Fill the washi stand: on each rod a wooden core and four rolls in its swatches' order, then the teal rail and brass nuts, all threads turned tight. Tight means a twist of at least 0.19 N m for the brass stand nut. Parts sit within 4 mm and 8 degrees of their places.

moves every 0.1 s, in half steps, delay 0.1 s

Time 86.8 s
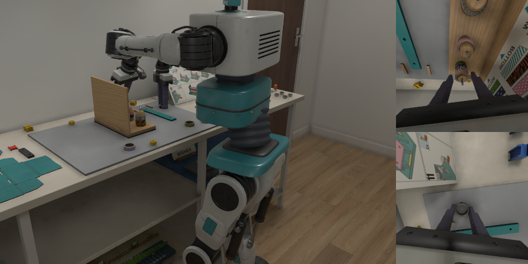C522 R457638663500600500551500414041e525539654 L409621618463591520451500413056e437543531

L503472501500502500500
L512452497500506500500e488466489
R500498500 L527438494500510500500e487454485
R499488498 L554446490499520498500
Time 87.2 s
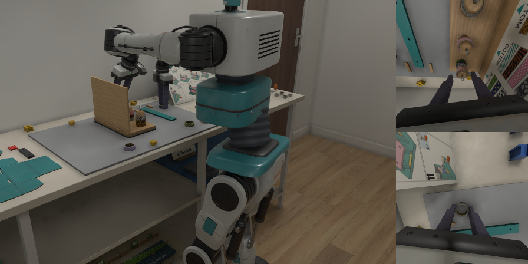C522 R457638663500600500551500414041e525539654 L410615618463590521449500414056e435539530

R496476491500498500500 L577466486499528498500
R485464471500492500500 L588490483500532500500
R472454452500486500500 L591508484500534500500e488494482
R462450434499484498500 L591518484499534498500e492500488
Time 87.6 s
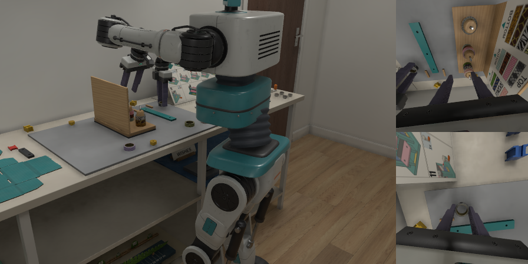C522 R456633660499600500553500415041e525537654 L426607616468590528434500425056e432533524

R457454423499482498500 L592524483499534498500e495504493
R455460420500478500500 L594526482500536500500e498508497
R453462418500478500500 L594524482499536498500e500506500
R455462417500480500500 L592524483499534498500e502506503
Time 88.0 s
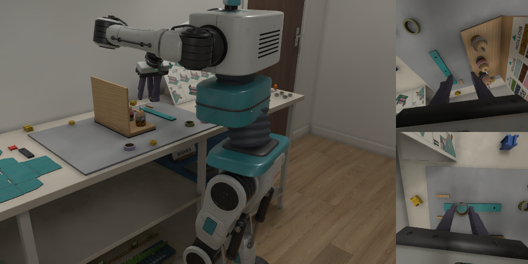C522 R447623644500600500565500424041e518531649 L447611612476590536416499446056e430533522

R453462418500480500500 L592524483499534498500
R455462420500478500500 L593524480500534500500
R453460418498478501500 L593522480500534500500
R453464418498480501500 L593526480499534498500e512514521
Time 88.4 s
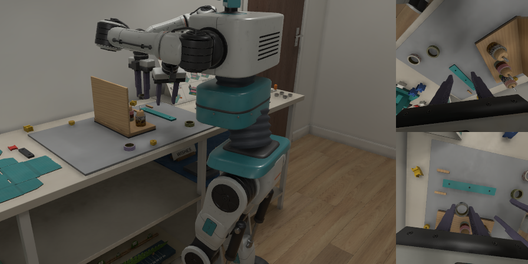C522 R437614625500600501577500436041e508528641 L467616609487590540405499470056e432536524

R455468420500480500500 L590528482499534498500e514514524
R460482431500482500500 L579532485502530499500e516520520
R469496444500486500500 L559536486502522499500e514522517
R481504469499492503500 L532528493499512498500
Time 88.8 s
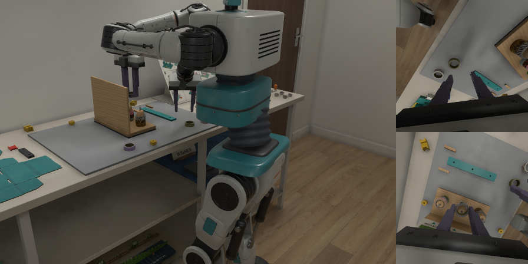C522 R427608608501600500585500448041e498527629 L487623605497590543400500494056e435539529

R496514491 L511520498
R501514502 L499512503
L498506501
hold
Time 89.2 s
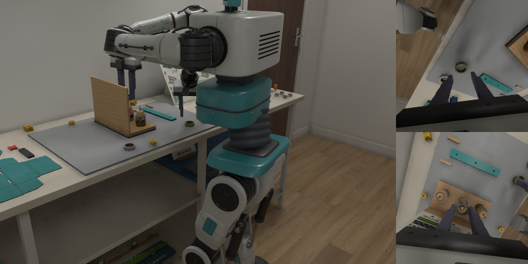C522 R425610604499600500587501451041e496528627 L491628604500591542400500500056e436542531

R500500500
hold
hold
R502510499501500497500 L499508498
R502520496 L501516497
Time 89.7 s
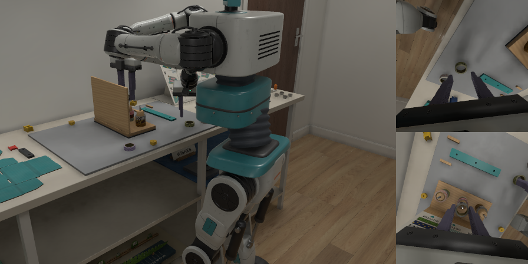C522 R425610604499600500587501451041e496528627 L491628604500591542400500500056e436542531

R501530497 L501530497501500502500
R500534500 L501538497
R500534500 L501532497
R499528498 L500520500500500500482
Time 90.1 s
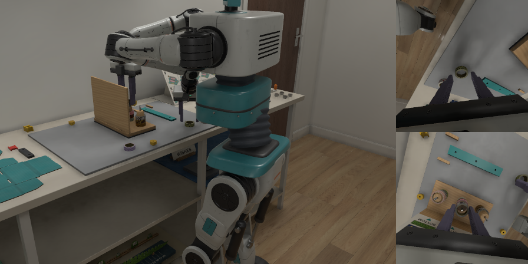C522 R426616603501600500587499451041e495532626 L491634603499591542400499500056e437546531

R500522500 L500510500
R500520500500500500515
R500512500
hold
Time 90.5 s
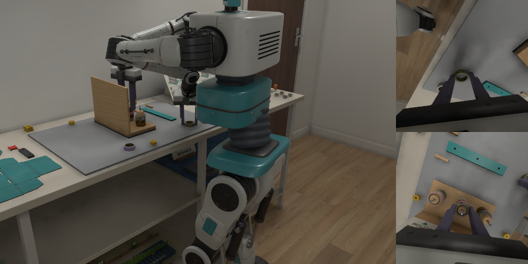C522 R426621603501600500587499451041e494535625 L491637603499591543400499500042e437548531

hold
L500500500500500500496
hold
hold
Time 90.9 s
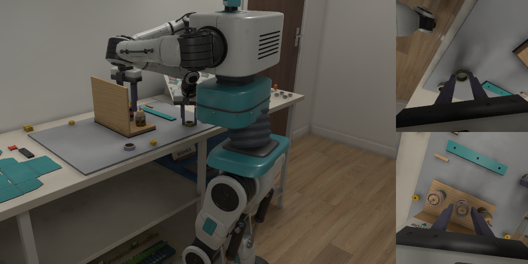C522 R426622603501600500587500451056e494535625 L491637603499591543400499500041e437548531

hold
R500488500 L500490500500498500500
R502476503500496500500 L494476499500494500500
R514464517500480500500 L475460495500482500500
R528460530500464500500 L453448491500466500500e484468484
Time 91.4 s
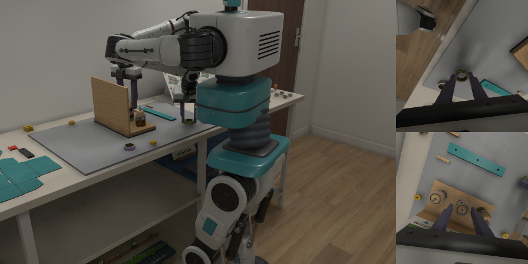C522 R426618604501600500589500454056e495533626 L490633603498590542400499496041e436547531

R537476543500450500500 L429446485500452500500e480464478
R545498552500438500492 L414450481500440500500e481472476
R547516555499434498500 L409454480500436500500e483478478
R546522556499434498500 L408454478498436501500e485480481
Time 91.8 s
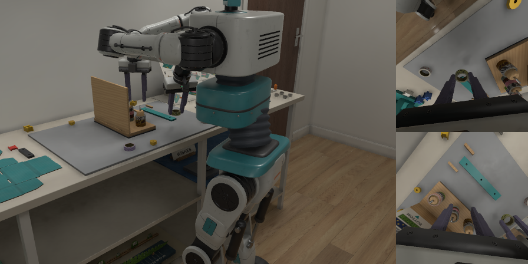C522 R435615614500600500600500494056e503529636 L474621599482590539410500457041e432541526

R548528557500434500500 L411454476498434501500
R548528557500434500500 L411454476500434500500e493476486
R550530555502434499500 L411454476500436500500e490476482
R546528553502436499500 L414456477500438500500e494480487
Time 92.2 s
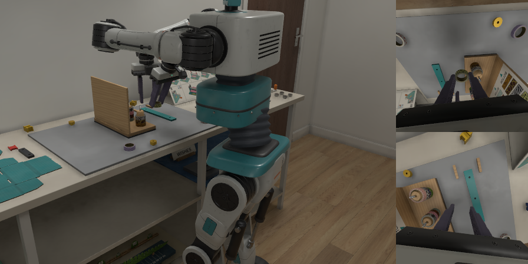C522 R445621627500600500590500543048e513532646 L454611593466591525441500419041e429536521

R538532544500446500500 L426474478498446501500e497486492
R530538533500460500500e526516516 L447494483498460501500
R515532519500478500500 L470508492499478503500
R503520505 L491514497
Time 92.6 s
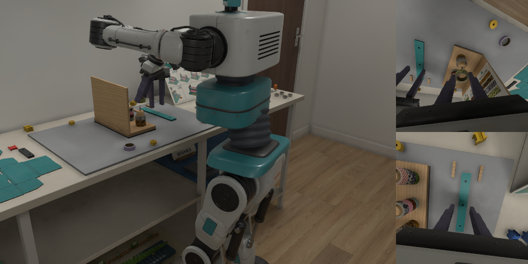C522 R453628636500600500569500573048e521535652 L439606589459591510474500403041e428533519

R501512502 L500512500
R500504500 L501506502
hold
hold
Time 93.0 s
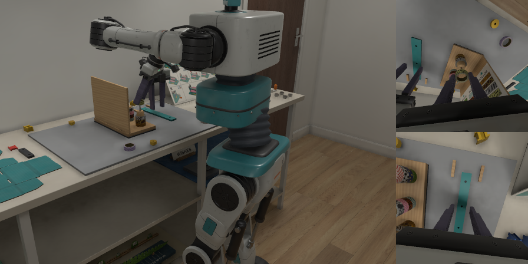C522 R453630636500600500568500574048e521536652 L439609589458590510475499403041e429534519

hold
R500506500 L504508499501500497500
R500516500 L506520498
R499528498499500498500 L503530498
R501534497 L502534499
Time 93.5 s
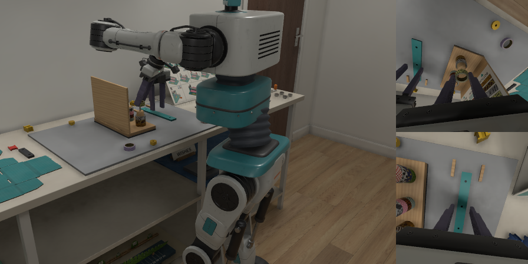C522 R453632636500600501568500573048e521537652 L440611589459591510475500403041e428535519

R501528497 L501532502
R500518500500500500460 L501528502
R500508500500500500460 L500524500
R500504500500500500460 L500522500502500499515
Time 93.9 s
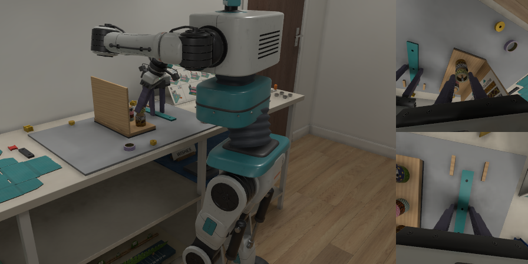C522 R453638636501600500568500574048e520540651 L440618589459591510475500403041e429539520

hold
R500500500500500500469 L500504500
hold
hold
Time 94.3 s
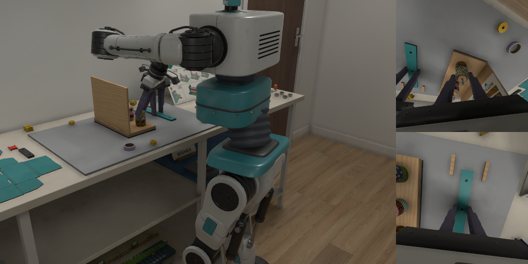C522 R453638636501600500568500574031e520541651 L440620589459591511475500403043e429541519

hold
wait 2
L500488500
L500472500
L501446502
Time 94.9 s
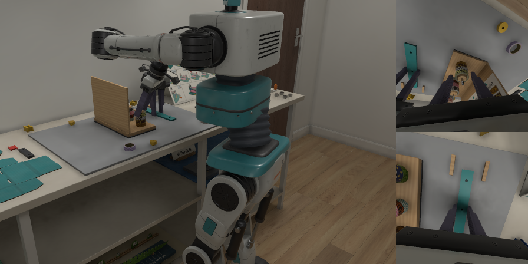C522 R453638636501600500568500574031e520541651 L440620589460591511475500403056e429541519

L500426500e498454494
L496412501
L489404502498502501500
L473406504498506501500
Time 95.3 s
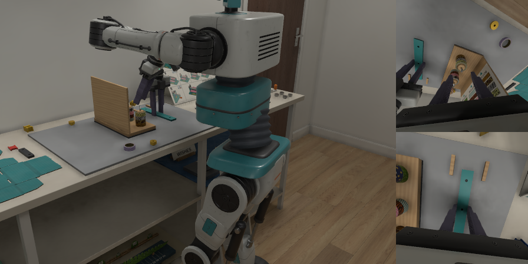C522 R453638636501600500568500574031e520541651 L440604589459591511475501403056e428532518

L454414507501508502500
L432432510502512503500
R500498500 L417452513501516504500e487478463
R500488500 L406472516501518504500e486490466
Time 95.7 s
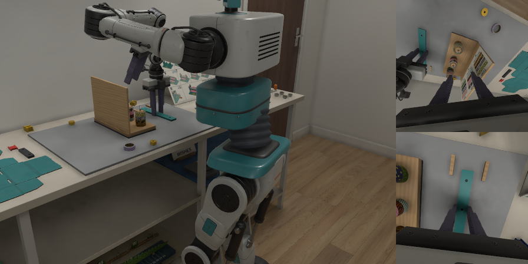C522 R453638636501600500568500573031e520541651 L430586590459590514469501405056e427524512

R498472497 L402484516502520506488e486500466
R487450485 L401492515503520505500e488508472
R474430472 L400492517503520505500e490510475
R461426457500502500500 L400494517503520505500
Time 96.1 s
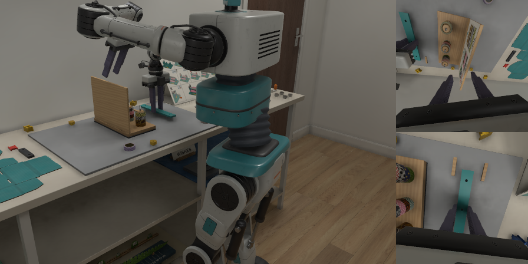C522 R452632634500600500568500574031e519537651 L408581593459589521455500411056e424523505

R450432445 L402496516503520505500
R443440437 L402496516503520505500
R439446433500502500500 L402500516503520505500
R438450431 L406518516503518505500
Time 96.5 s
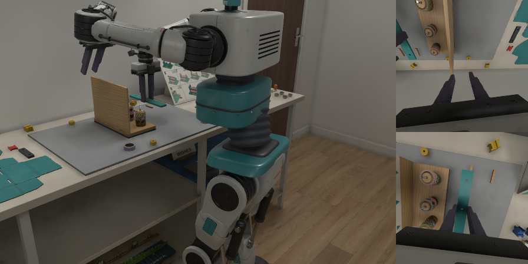C522 R441617623500600500568500573031e511531644 L386580596460587529442500419044e423527503

R438456431 L415536517503518505500
R444468436500502500500 L433562515502514503500e505534518
R453484450 L451582510502510503500
R474502472 L476594507
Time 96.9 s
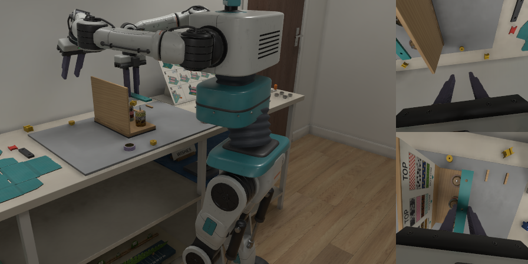C522 R428607607501600500570499572031e498529631 L367588599463586535432500427044e423533507

R492516491 L492600506501502502500
R500514500 L501602504
R501506502 L501600502
L502590499e510542508
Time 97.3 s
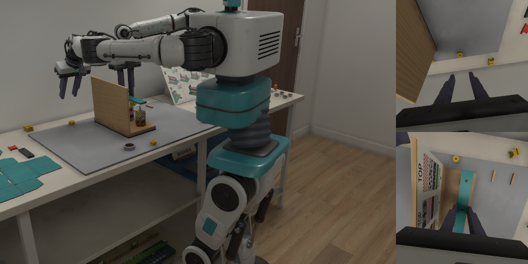C522 R425609604501600500570499572031e495531626 L363609600463585537430500429044e424545509

L502574499e510532510
L501550502e510522508
L501528502
L500512500
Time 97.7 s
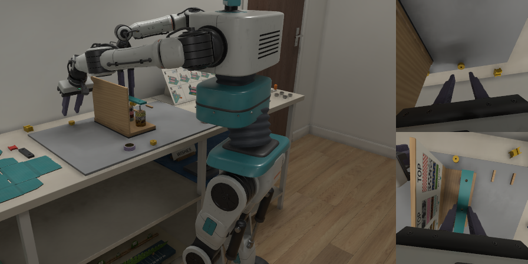C522 R425609604501600500570499572031e495530626 L364626600463585537430500429044e426553511

hold
L500500500
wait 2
R502506496
R504512495498500501500
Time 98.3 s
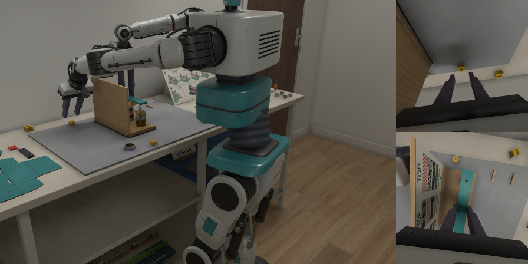C522 R425609604501600500570499572031e495530627 L364627600463585537430500429044e427554512

R502516496
R500516500
R498516501
R500516500
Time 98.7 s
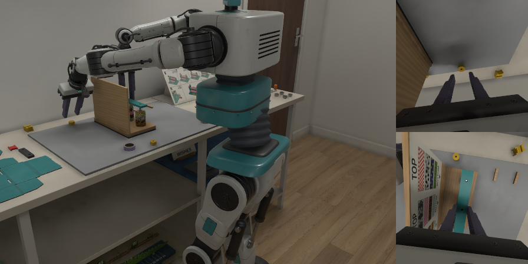C522 R426613603500600499570500572031e496532627 L364627600463585537430500429044e427554512

R500514500
R500510500
hold
R501502502
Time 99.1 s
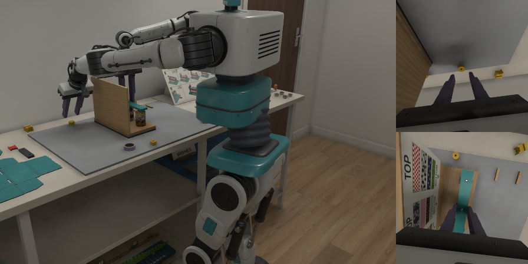C522 R426616603500600499570500572031e495534627 L364627600463585537430500429044e427554512

R500500500
R499502498
R499506498
R500512500
hold
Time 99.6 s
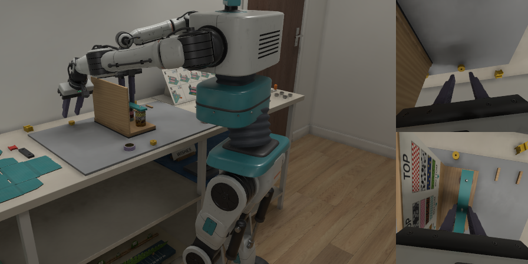C522 R425616603500600499570500572031e495534627 L364627600463585537430500429044e427554512

hold
hold
hold
R500500500500500500517 L498508501
L498518501
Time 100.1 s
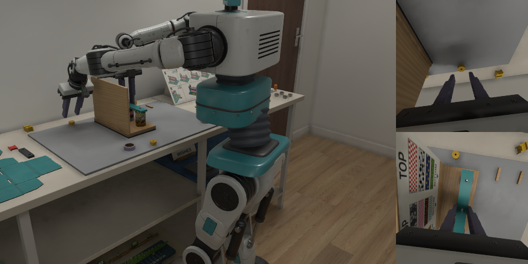C522 R426617603500600499570500572031e495535627 L364627600463585537430500429044e427554512

L498530501501500502500
L498538501
L497532499
L500520500
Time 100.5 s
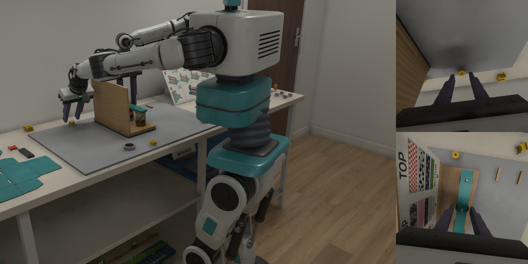C522 R425617603500600499570500572048e495535627 L363633600462585537430500429044e428557514

L501510502
hold
hold
L499500498500500500460
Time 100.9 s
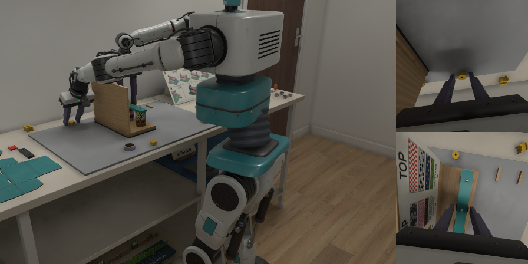C522 R425617603500600499570500572048e495535627 L363636600462585537430500429044e429559515

L499500498500500500460
L500500500502500499460
hold
L500500500500500500500
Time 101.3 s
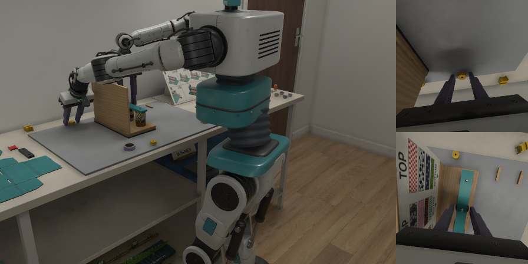C522 R425617603500600499570500572048e495535627 L363636600462585538430501429032e429559515

L500500500500500500475
hold
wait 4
R501488502 L500488500
R505472504 L500470500
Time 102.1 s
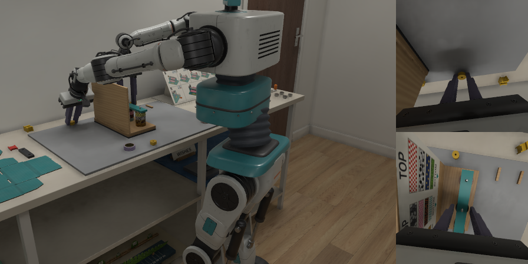C522 R426617603500600499570500572048e495535627 L363636600462585538430501429025e429559514

R522452514 L500440500
R544442528 L500416500e479452480
R565450542 L500402500e482446481
R579466552500500500500 L501396502e487448485
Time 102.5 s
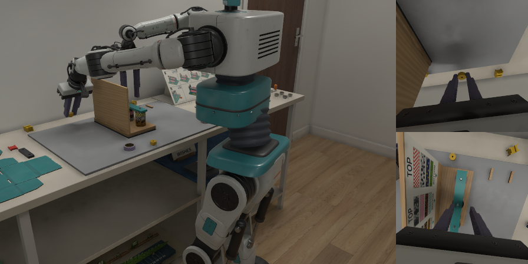C522 R430608606500600500570500572048e500528633 L363624600462584538430501429025e426552511

R584480556 L501392502e491446487
R587488557 L504394499e492444491
R590492557e587486552 L514396500500498500500
R591494559e589486545 L530402501498496501500
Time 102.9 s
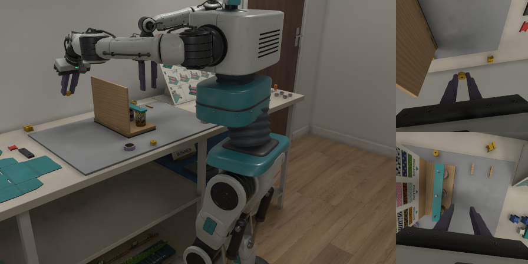C522 R451602620499600500570501572048e523522651 L364598600462584538430501428025e423537507

R588490558 L554414504500494500500
R588492558 L575436504499490498500
R582492556 L591458506499488498500
R573494550 L601478506500488500500
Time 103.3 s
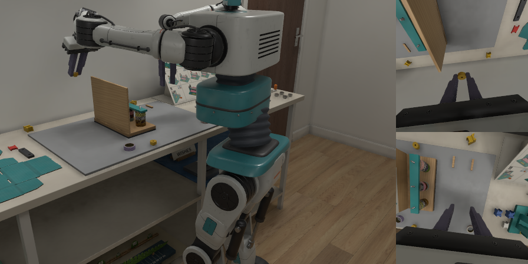C522 R468601632499600500570501572048e539522658 L375582601460585536434500425025e423529505

R554496533 L603490505500488500500
R534498521 L603494505499488498500
R514498510 L605500505499486498500e514480527
R502500503 L607506507500486500500
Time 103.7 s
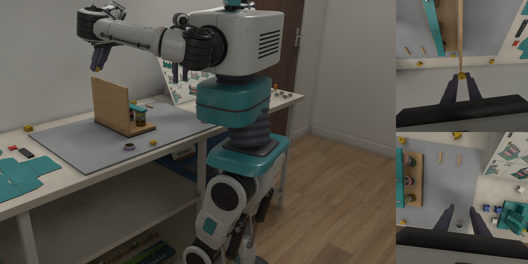C522 R480599640499600499570501572048e553523661 L398578602457584532441500419025e424525506

L601522506499488498500
L588542505499490498500
L558572504500492500500
L530594501e502538518
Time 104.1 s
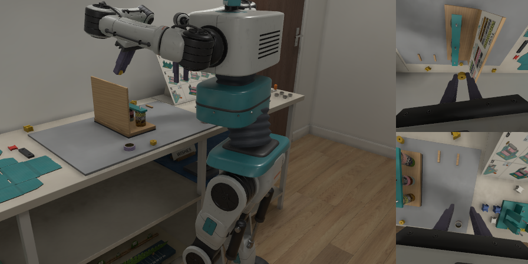C522 R481599641500600500570500572048e553523661 L421585604453584527450500413025e428527516

L513594501501500497500
L504582499
L502558499
L500532500
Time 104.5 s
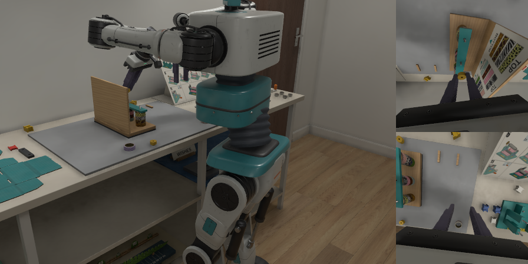C522 R480599641500600500570500572048e553523661 L424603604454585526451500413025e428534517

L500512500
L500504500
hold
hold
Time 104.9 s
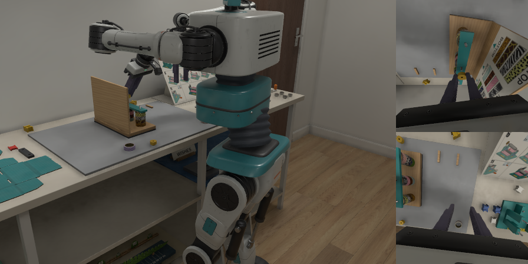C522 R480599641500600500570500572048e553523661 L424607604454585526451500413025e428536518

hold
L501506497
L501510497
L499512498
L500512500
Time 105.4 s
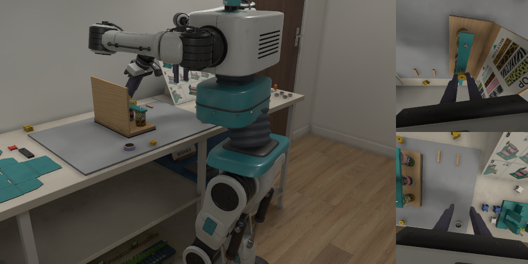C522 R480599641500600500570500572048e553523661 L424609604454585526451500413025e428537518

L502508499
L503504498
L502504499
L500506500
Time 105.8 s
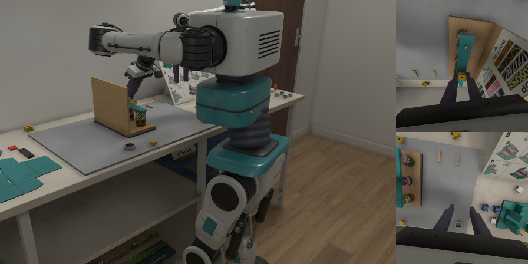C522 R480599641500600500570500572048e553523661 L424611604454585527451500413025e428538518

hold
hold
hold
L500506500
L500510500500500500510
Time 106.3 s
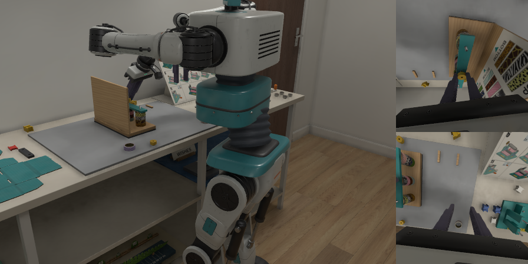C522 R480599641500600500570500572048e553523661 L424611604454585526451500413025e428539518

L500508500500500500509
hold
hold
hold
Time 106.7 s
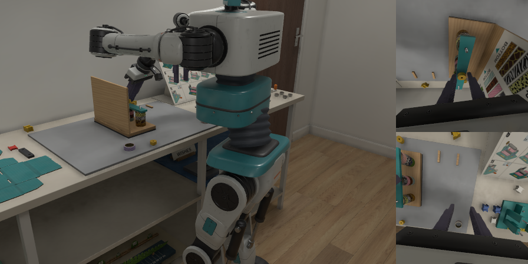C522 R481599641500600500570500572048e553523661 L424613604454585526451500413034e428540518

L502500499497496495500
L502502499491490484500e506494513
L501506497484482470500
L501506497479474459500
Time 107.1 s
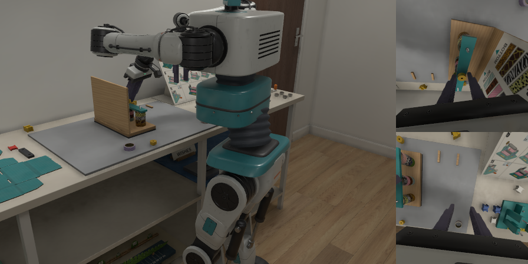C522 R481599641500600500570500572048e553523661 L424613603460590520456500410034e428539519

L505506497479472451500
L506504498483472451500
L504502499490480464500
L503500501495484479500
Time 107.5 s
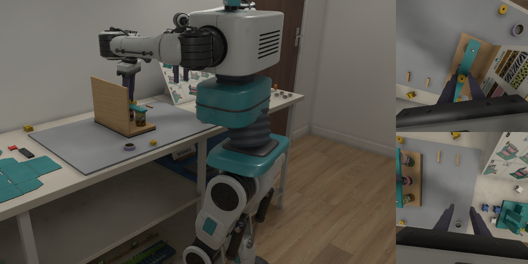C522 R480599641500600500570500572048e553523661 L425614603493600502475500403034e433542526

L500500500498476489500
L498500501499462498500
L498500501501440502500
L499500498501424502500e497498495
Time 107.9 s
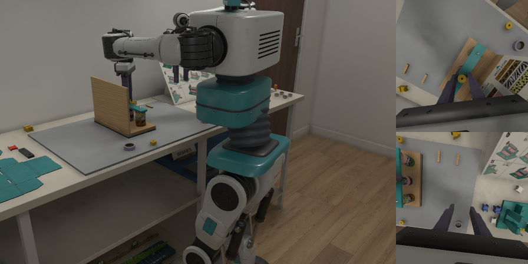C522 R480599641500600500570500572048e553523661 L426614603500600500499500400034e435544529

L499500498500418500500
L498500501500416500500
L500500500500414500500e501498504
L500500500500418500500
